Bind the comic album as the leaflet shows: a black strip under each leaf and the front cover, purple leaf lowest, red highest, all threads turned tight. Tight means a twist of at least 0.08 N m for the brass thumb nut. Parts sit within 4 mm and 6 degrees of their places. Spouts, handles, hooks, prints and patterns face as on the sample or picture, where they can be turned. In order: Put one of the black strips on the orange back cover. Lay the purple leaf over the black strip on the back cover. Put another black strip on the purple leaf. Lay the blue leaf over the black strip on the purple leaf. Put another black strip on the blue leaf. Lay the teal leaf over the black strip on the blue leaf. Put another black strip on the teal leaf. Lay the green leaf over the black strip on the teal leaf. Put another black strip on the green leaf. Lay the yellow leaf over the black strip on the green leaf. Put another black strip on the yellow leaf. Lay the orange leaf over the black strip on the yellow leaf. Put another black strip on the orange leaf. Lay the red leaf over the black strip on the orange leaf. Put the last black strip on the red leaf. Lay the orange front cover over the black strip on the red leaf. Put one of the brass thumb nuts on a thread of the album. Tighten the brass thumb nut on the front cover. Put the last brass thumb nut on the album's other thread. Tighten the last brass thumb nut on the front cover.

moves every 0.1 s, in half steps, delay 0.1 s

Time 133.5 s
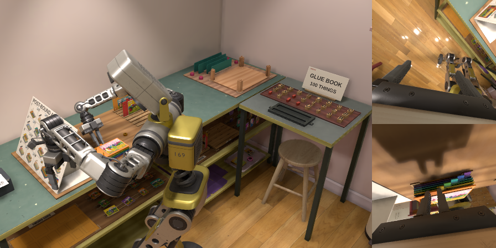C533 R384785646544576453572501569016e427718683 L389717503500600500527500596110e443682460

hold
R502500500500500500507
hold
hold
hold
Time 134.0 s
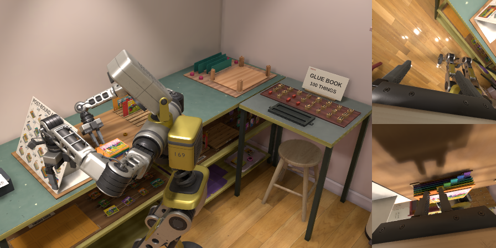C533 R384784646544576453572501569023e427718683 L389717503500600500527500596110e443682460

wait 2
R496486504
R495472511502500500506
R505462523504502502500
R522462537506504503500
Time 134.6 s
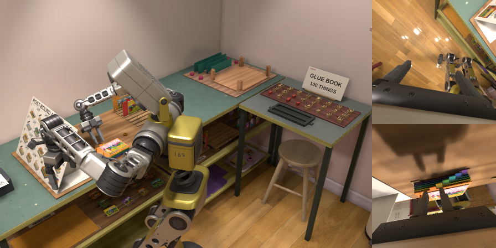C533 R384781648544577454572500569029e427716683 L388717503500600500527500596110e443682460

R546472554509506505500e561464551
R567482566515508508500e581462562
R579486569517510508500e596466561
R578488571515510508500
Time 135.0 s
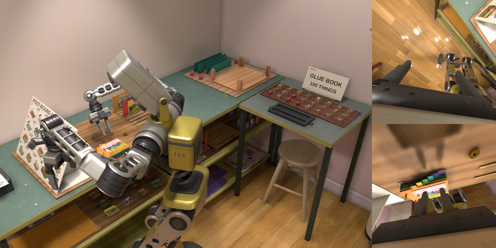C533 R395775660538583458576498565029e439709694 L389717503500600500527500596110e443682460

R576490575515510508500
R573492581517510508500
R571492583517510508500
R567494586517510508500
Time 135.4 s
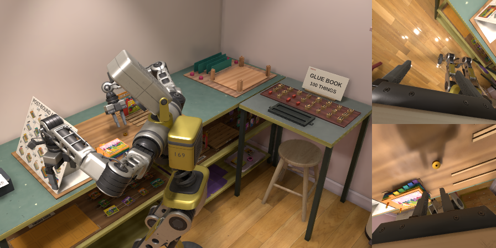C533 R411773677529589466581496558029e462706704 L389717503500600500527500596110e443682460

R564496590517510508500
R560496591517510508500
R555496595517510508500
R551498598517510508500
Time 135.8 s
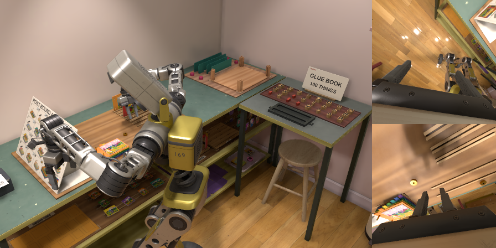C533 R425772697520595476586495551029e483710708 L389717503500600500527500596110e443682460

R547500600517510508500
R545502602517510506500
R545500602517510506500
R545502602517510508500
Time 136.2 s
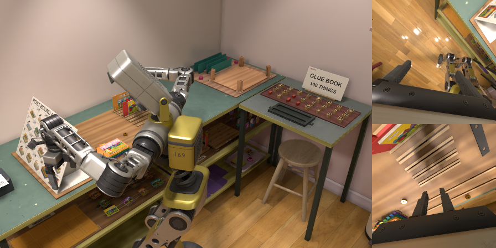C533 R435772718513598486590494544029e496716706 L389717503500600500527500596110e443682460

R538506605519512510500
R532510608519512510500
R522516609519510508500
R510522608521510508500
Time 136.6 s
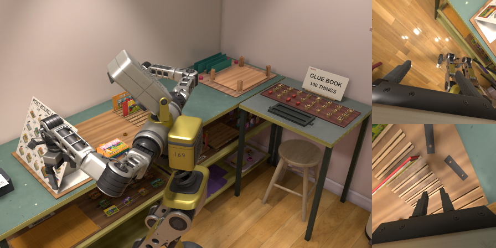C533 R443773741505600498594496535029e502718705 L389717503500600500527500596110e443682460

R492530608521512510500
R480538604521512510500
R469542591519510508500
R463542576517510508500
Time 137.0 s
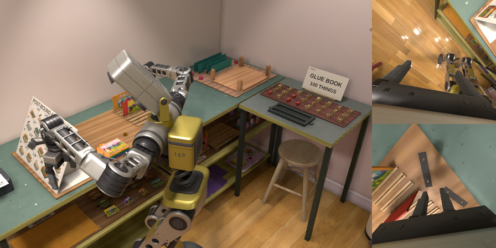C533 R441780764499599512596498526029e495716707 L389717503500600500527500596110e443682460

R466534552513506508500
R474522531507504505500
R486510515504502502500
R494504503
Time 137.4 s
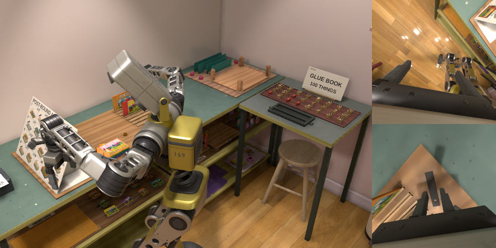C533 R436786774496598520598500522029e482716708 L389717503500600500527500596110e443682460

hold
hold
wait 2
R498514502
R496528502
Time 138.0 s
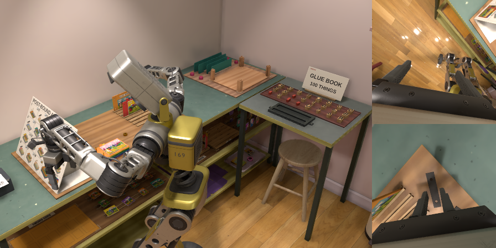C533 R435787774496598520598500522029e481716708 L389717503500600500527500596110e443682460

R498534500
R500532500
R498520500
hold
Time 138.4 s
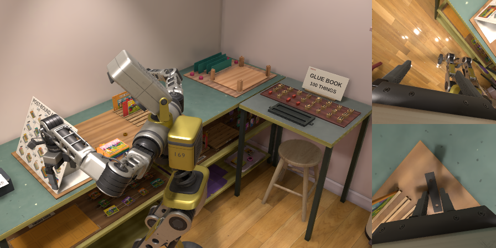C533 R435793774496598520598500522029e478718708 L389717503500600500527500596110e443682460

hold
hold
R502500500500500500487
hold
hold
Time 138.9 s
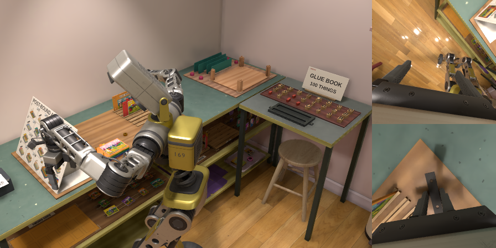C533 R435794774496598520598500522022e478718708 L389717503500600500527500596110e443682460

hold
R500500500500500500493
R500500500500500500504
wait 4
R500486500
R502468496e518482502
R512444483500498500500
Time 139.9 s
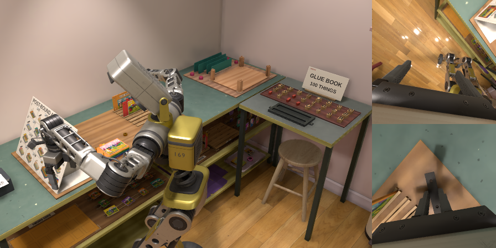C533 R435792774496598520598500522022e479718708 L388717503500600500527500596110e443682460

R522426468500494500500
R531416455500492500500
R533416443500490500500
R528422429500490500500
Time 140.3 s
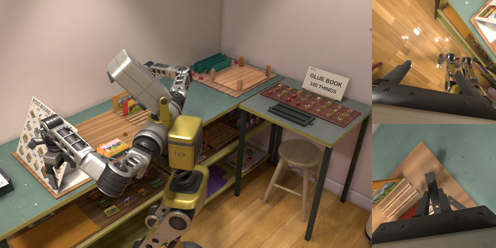C533 R440776767494598521596500526022e493715707 L389717503500600500527500596110e443682460

R521428420498490500500e563534479
R512438411498488500500
R501452401498488498500
R490466396498488498500
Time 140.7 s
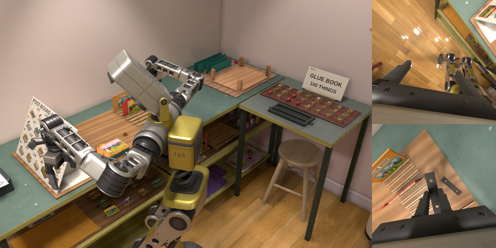C533 R444761749492598520594501534022e508722703 L389717503500600500527500596110e443682460

R480476393498490500500
R472488392498490500500e506506497
R466496391498490498500e494502503
R462500391498488498500
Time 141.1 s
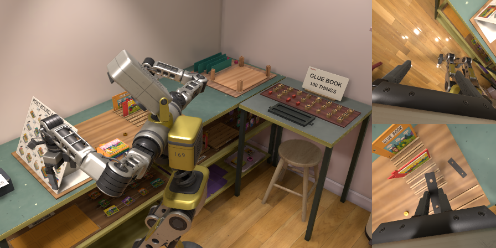C533 R440757726491598520591500541022e512724701 L389717503500600500527500596110e443682460

R462502393498488500500
R462502393498490500500
R462502391498490500500
R460504393496490500500
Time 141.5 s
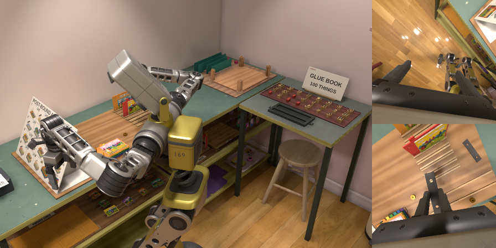C533 R432756703490598520588500548022e508721703 L389717503500600500527500596110e443682460

R460506395496490500500
R456510396498490500500
R451512398498490500500
R447516401498490500500e393448504
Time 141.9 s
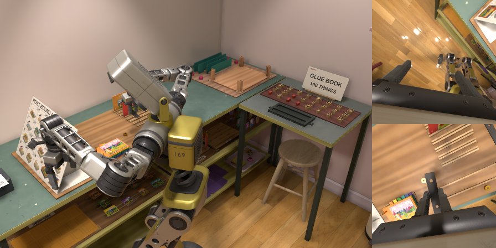C533 R423758681489598518584500554022e494713707 L389717503500600500527500596110e443682460

R445518403498488500500e386446493
R442520407500488500500
R438524410498490500500
R433528414498490502500
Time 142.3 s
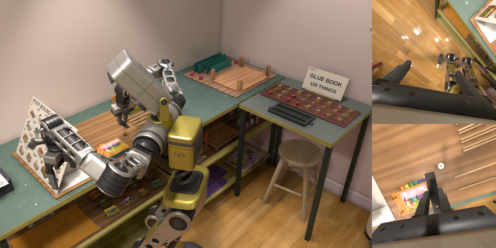C533 R411762660488598517580499560022e469703705 L389717503500600500527500596110e443682460

R431530416498490502500
R429532417498490502500
R431534420500490500500e398500438
R436536424500492500500e411504435
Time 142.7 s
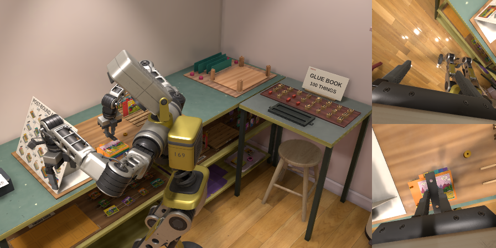C533 R397769642487598516575500566022e444700695 L389717503500600500527500596110e443682460

R443538435500492502500
R461536457498494502500
R478528477
R491516491
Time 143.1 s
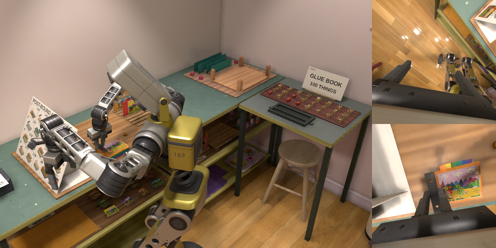C533 R387776630486598515572500569022e428703683 L388717503500600500527500596110e443682460

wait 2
R500500502
hold
R500506502
R500512502500498500500
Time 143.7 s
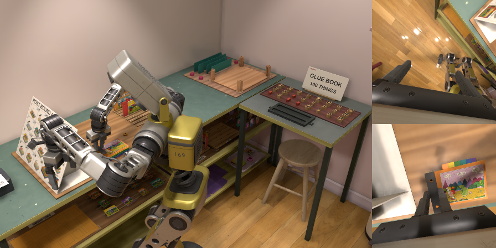C533 R386778629485598515572500569022e427704682 L389717503500600500527500596110e443682460

R500518500
R500520500
R500520500
R500518500
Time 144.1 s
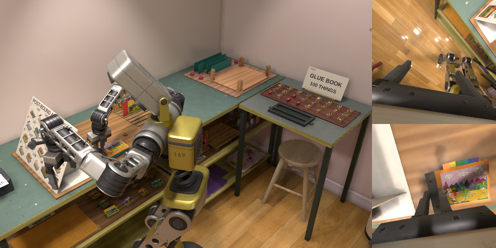C533 R386781629485598514571500570022e427706682 L389717503500600500527500596110e443682460

hold
hold
R500500500
hold
R500500500500500500510
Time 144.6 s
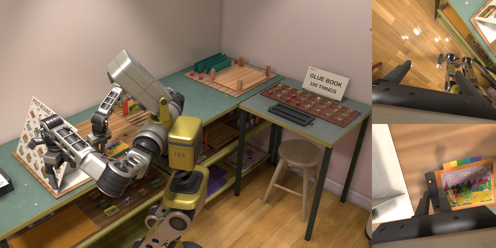C533 R386783629485598514571500570022e426707682 L389717503500600500527500596110e443682460

R500500500500500500508
hold
hold
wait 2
R500486500
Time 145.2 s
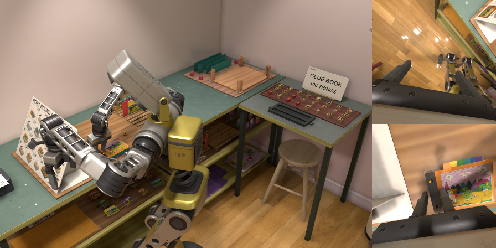C533 R386783629485598514571500570030e426707682 L389717503500600500527500596110e443682460

R500472502500500500504
R502460514502500500500
R506458531506500503500
R513462560509500509500
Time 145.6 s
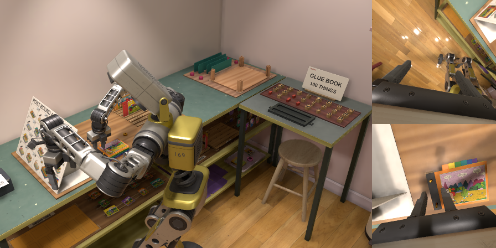C533 R386778631485598515571500570034e428705683 L389717503500600500527500596110e443682460

R518470587511500511500
R523476601513500512500e576484555
R524478605515500514500
R522478605515500514500
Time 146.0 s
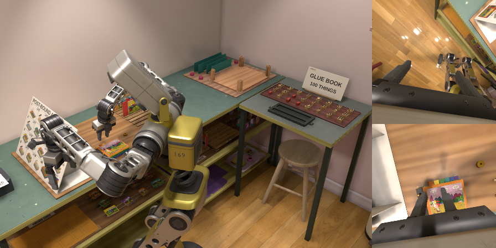C533 R390771647478595522571500570034e441701693 L389717503500600500527500596110e443682460

R522478605515502514500
R522478605517502514500
R524478605517500512500
R524478605515500512500
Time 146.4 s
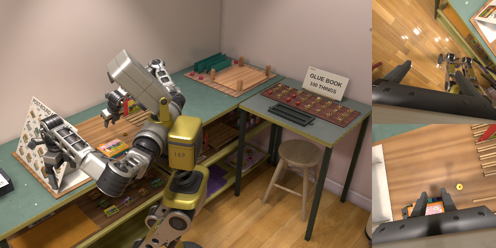C533 R394766670468589532572501570034e461703704 L389717503500600500527500596110e443682460

R522478605515500514500
R522478603515500514500
R524478603515502514500
R524480605515502514500
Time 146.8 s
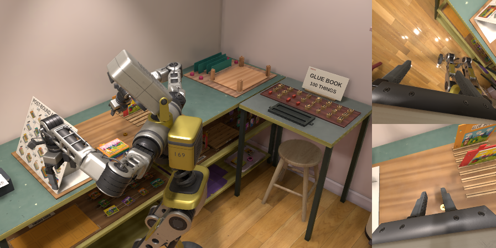C533 R399762693459582541571500570034e483710707 L389717503500600500527500596110e443682460

R524484605517500514500
R524488607517500514500
R524494605515500514500e565540477
R523502597515500514500
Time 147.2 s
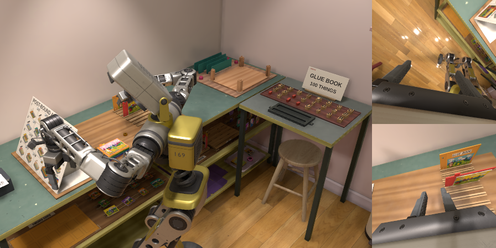C533 R404758716451572550571500570034e501718705 L389717503500600500527500596110e443682460

R519508583513500514500
R513514560509500507500
R508512537506500505500
R504506517504502502500
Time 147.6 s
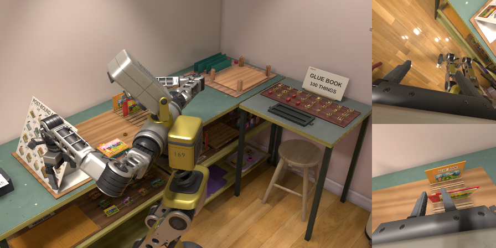C533 R408760734445563555571500570034e511724702 L389717503500600500527500596110e443682460

hold
hold
hold
R498514498500500502500
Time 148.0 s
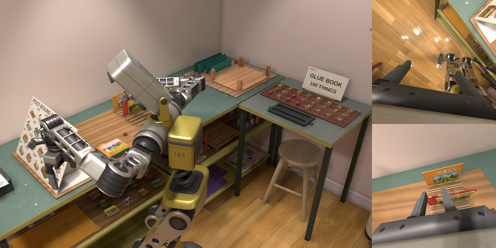C533 R409760736445561557572500570034e511724701 L389717503500600500527500596110e443682460

R498526498
R500532498
R500528498
R500518498
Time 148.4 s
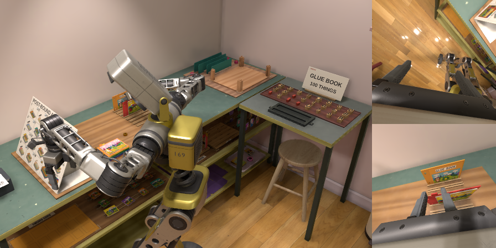C533 R409765736445561557572500570034e511724701 L389717503500600500527500596110e443682460

hold
hold
hold
R500500500500500500479
hold
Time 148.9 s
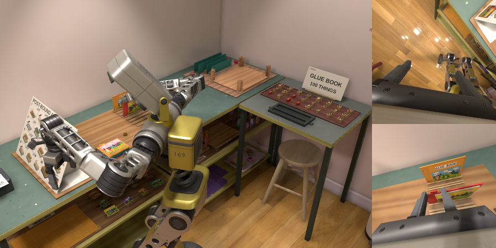C533 R409767736445561557572500570034e511723702 L389717503500600500527500596110e443682460

hold
hold
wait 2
R500486500
R500470498
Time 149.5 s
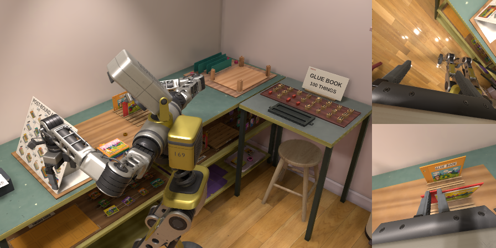C533 R409767736445561557572500570016e511723702 L389717503500600500527500596110e443682460

R497458490496500496500
R496460479491500491500
R492474461482500482500
R492490449476500477500
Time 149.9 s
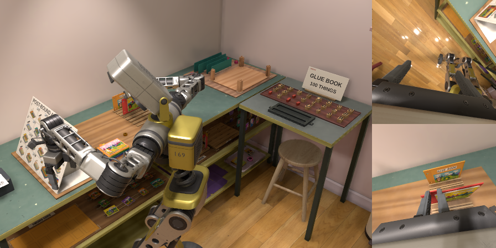C533 R408760733447565555572500570016e510723702 L389717503500600500527500596110e443682460

R489498440473500475500
R489500440473500473500
R491500441473500473500
R491500439473500475500
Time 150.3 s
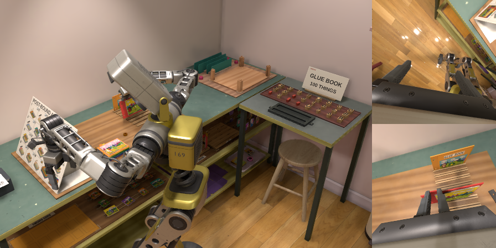C533 R406758721461582541572500570016e500717706 L389717503500600500527500596110e443682460

R489500436473500475500
R485502434473500473500
R484506432471500472500
R482508429471500474500e434468498
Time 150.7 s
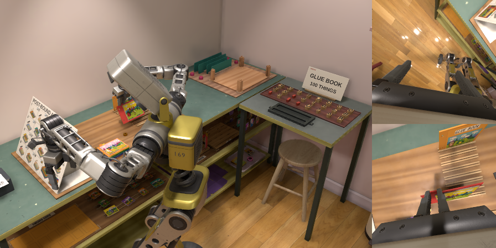C533 R404758707478595523572500569016e487710707 L389717503500600500527500596110e443682460

R480512427473500475500e432470494
R476512425473500475500e425474489
R473516422473500475500e421480485
R471518420473500475500
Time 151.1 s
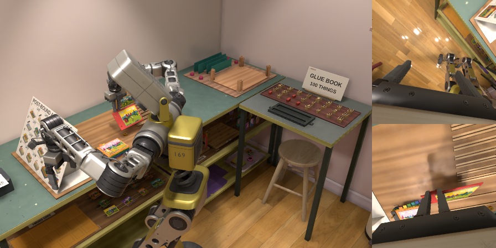C533 R400760692498600502572500569016e472704706 L389717503500600500527500596110e443682460

R469520416473498475500
R468522414473498475500
R466524413473500475500
R464526413473500475500
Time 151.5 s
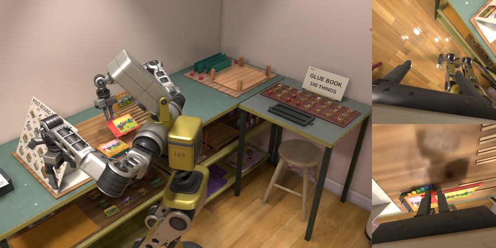C533 R393765673517597483571500570016e453703701 L389717503500600500527500596110e443682460

R462526411473500475500
R462526413473500475500
R465528419474500477500e426536443
R472530432478500479500e438534445
